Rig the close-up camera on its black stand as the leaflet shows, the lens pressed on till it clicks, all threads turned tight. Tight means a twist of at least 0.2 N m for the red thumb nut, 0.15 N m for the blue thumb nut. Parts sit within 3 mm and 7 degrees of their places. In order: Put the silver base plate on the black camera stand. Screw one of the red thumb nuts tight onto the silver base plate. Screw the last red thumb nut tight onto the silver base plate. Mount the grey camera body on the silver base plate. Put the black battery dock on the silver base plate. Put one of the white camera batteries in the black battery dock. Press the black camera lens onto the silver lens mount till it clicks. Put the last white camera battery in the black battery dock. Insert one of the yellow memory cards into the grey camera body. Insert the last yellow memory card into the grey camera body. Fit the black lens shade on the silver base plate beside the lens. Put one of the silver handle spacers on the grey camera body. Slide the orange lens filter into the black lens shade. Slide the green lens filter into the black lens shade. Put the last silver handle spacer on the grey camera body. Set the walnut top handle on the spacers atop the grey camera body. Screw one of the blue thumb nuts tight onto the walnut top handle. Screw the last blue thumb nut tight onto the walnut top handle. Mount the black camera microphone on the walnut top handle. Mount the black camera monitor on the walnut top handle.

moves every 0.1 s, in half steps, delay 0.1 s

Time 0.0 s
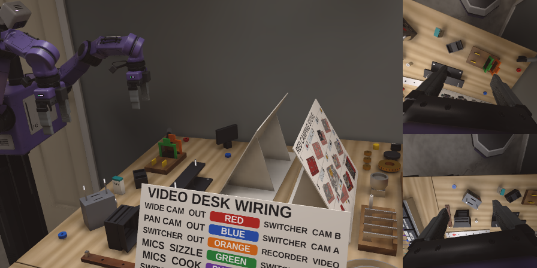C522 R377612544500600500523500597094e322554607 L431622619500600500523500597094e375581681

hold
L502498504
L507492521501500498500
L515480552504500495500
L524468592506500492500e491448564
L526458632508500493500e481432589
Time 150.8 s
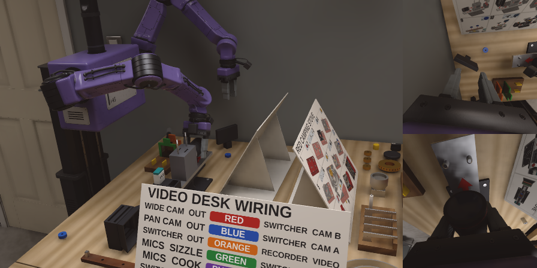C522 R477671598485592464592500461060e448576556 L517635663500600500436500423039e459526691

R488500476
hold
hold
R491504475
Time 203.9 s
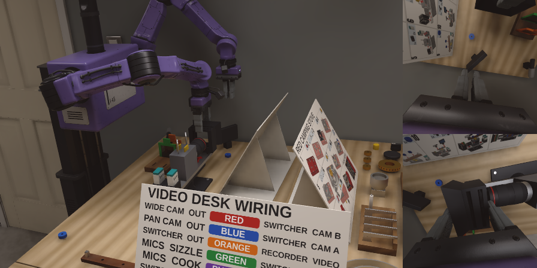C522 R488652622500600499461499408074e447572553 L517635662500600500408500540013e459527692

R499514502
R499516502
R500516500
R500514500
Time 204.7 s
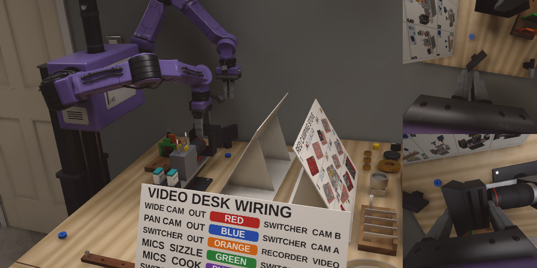C522 R488655623500600500462500408074e448574554 L517635662500600500408500540013e459527692

R498502499500500500509
hold
R500500500
R500496500
R500480500
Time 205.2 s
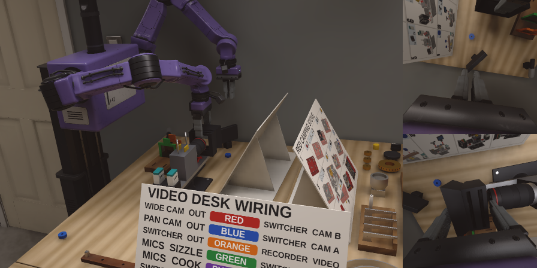C522 R487656622500600500462500408083e448574553 L517635662500600500408500540013e459527692

R500462497
R504448478
R510446452500502500500
R517466417500504500500
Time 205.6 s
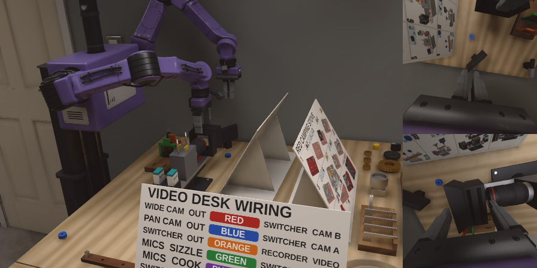C522 R488651622500600500462500408083e447572552 L517635662500600500408500540013e459527692

R520490389500506500462
R525510373500506500500
R526516368500506500500
R526518368499506502500
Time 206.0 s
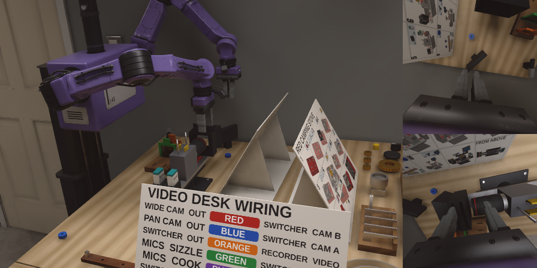C522 R491647606500600500459500409045e444569540 L517635662500600500408500540013e459527692

R525518367499508502500
R525518367499508502500
R525518367500508500500
R526518368500506500500
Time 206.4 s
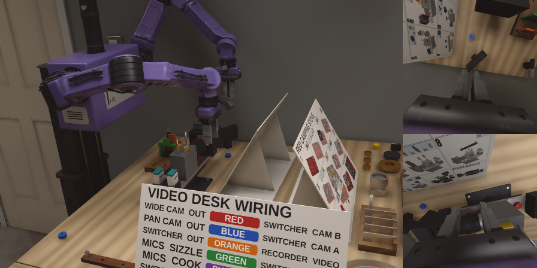C522 R495651581500600500455500411045e437571525 L517635662500600500408500540013e459527692

R526518368500506500500
R526518368498506499500
R526518368497506500500
R526518368497506500500
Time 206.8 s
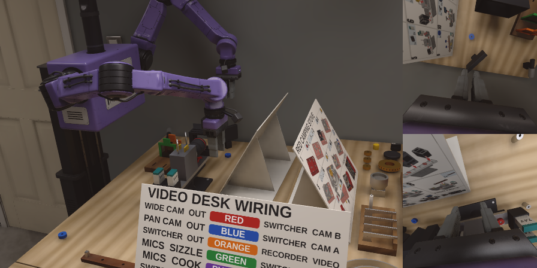C522 R500654559500600500452500412045e431573516 L517635662500600500408500540013e459527692

R525518367499506502500
R525518367500506500500
R525518367500508500500
R525522370
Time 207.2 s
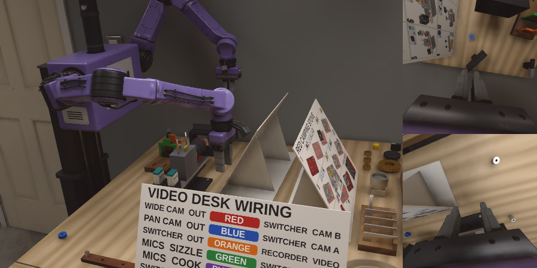C522 R504657537499600500449500414045e428576512 L517635662500600500408500540013e459527692

R527526371498508499500
R524544382498506499500
R520562396498506499500
R512582429
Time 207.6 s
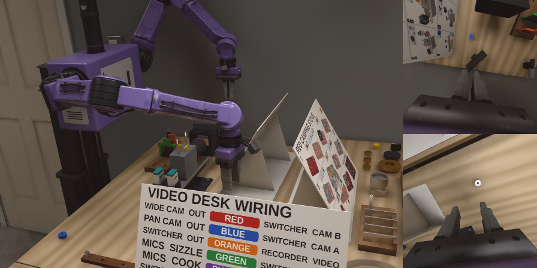C522 R507662516499600500446500416045e429582511 L517635662500600500408500540013e459527692

R508590461
R503582487
R501566498
R500540503
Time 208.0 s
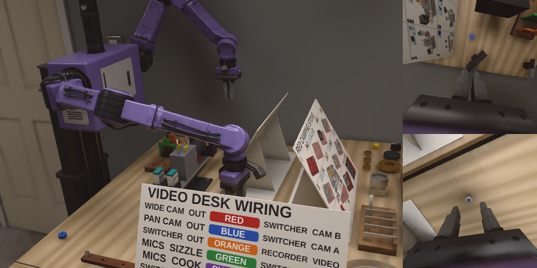C522 R509676509499600500445500417045e431591514 L517635662500600500408500540013e459527692

R500520503
hold
hold
hold
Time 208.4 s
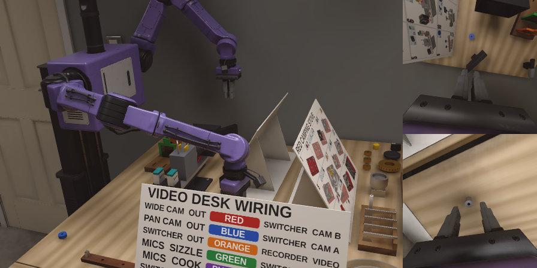C522 R509680509499600500445500417045e431593514 L517635662500600500408500540013e459527692

hold
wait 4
R500518503
R501534506
R501548506
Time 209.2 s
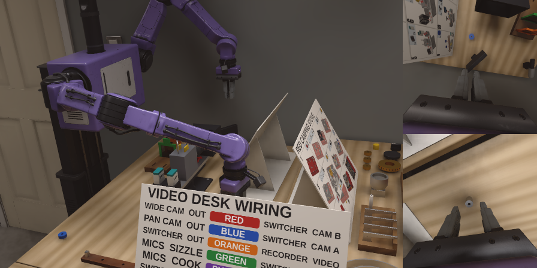C522 R509680509500600500445500417045e432593514 L517635662500600500408500540013e459527692

R502548501
R500540500
R500530500
R500516500
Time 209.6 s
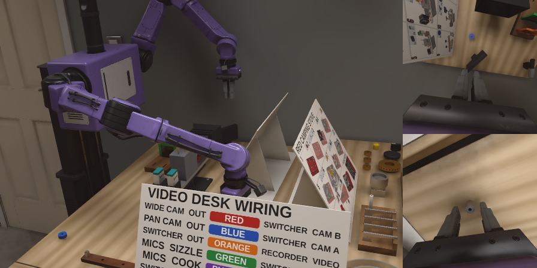C522 R509688510499600500445499417045e433598517 L517635662500600500408500540013e459527692

hold
hold
hold
R500500500500500500460
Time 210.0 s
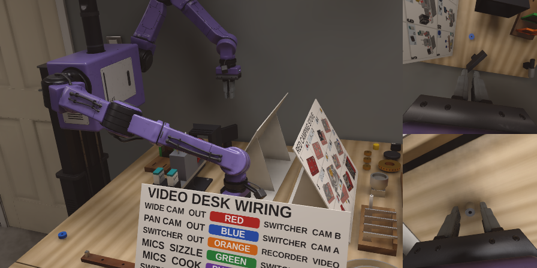C522 R509690510500600500445500417045e433600518 L517635662500600500408500540013e459527692

R500500500500500500460
R500500500500500500471
hold
R500496500
R500474500
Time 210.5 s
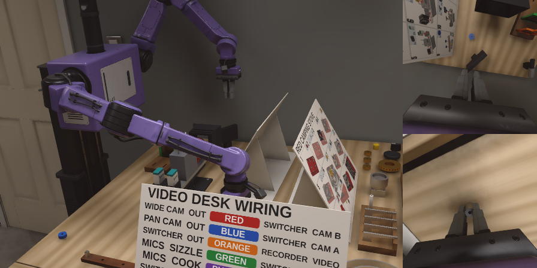C522 R509690510500600500445499417018e433600518 L517635662500600500408500540013e459527692

R496448505500496500500
R485424529500480500500
R469414559500460500500
R456414585502444501500
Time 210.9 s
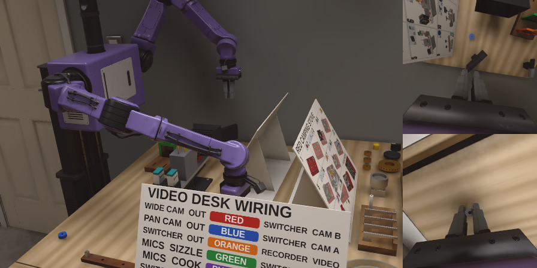C522 R508682512500600499450500414018e430591513 L517635662500600500408500540013e459527692

R448418599502434501500
R446420605500430503500
R445422607500428503500
R446422608500428503500
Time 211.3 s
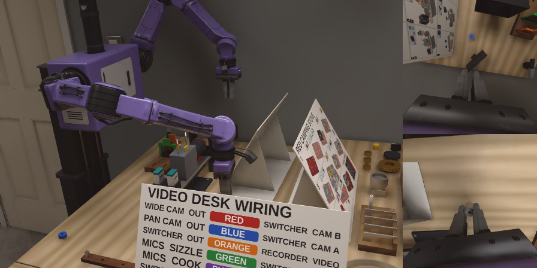C522 R501670526501600499479500402018e426582509 L517635662500600500408500540013e459527692

R446422608502430501500
R446422608502430501500
R445422607502430501500
R445422607500428503500
